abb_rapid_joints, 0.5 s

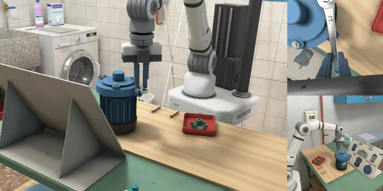R joints -16 26 81 0 74 -38, 609 164 198, -1 0 -100, -81 58 1, 12. Torso joints 422. Base. Camera 1234 792 493, -67 -66 -35, -71 71 3
MoveAbsJ [-16.4,26.4,80.7,0.4,73.7,-38.2], vmax, fine, tool0;
g_MoveTo 12.2;
Set_torso [421.9];
Set_base [0.0,0.0,0.0];

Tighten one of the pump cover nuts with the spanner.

MoveAbsJ [-14.4,28.0,78.2,0.1,73.8,-27.7], vmax, fine, tool0;
g_MoveTo 0.0;
Set_base [0.1,0.0,0.0];
